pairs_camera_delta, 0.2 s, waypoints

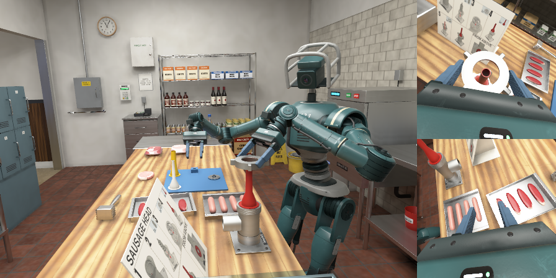R -64 76 1280, -1 84 -54, -100 2 6, 51. L 137 68 931, -67 71 -20, -44 -17 88, 98. Base. Camera 567, -3 -98 -21

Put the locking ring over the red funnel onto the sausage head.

R: position x=+0 y=+0 z=+0 | L: position x=-1 y=+38 z=+7 rotation rx=-0.1 ry=+0.1 rz=+0.2 grip=-10
